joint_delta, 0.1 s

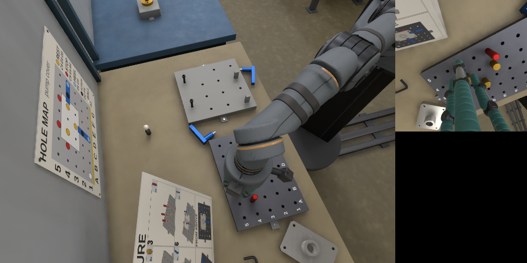R joints 4 5 72 32 -27 90 -16, 732 -100 941, 1 -1 -100, -35 -94 0, 38. Torso joints 824. Base. Camera 923 -52 1606, -34 -33 -88, -64 77 -4

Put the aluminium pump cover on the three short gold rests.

R482504456540499503513524 B500500500
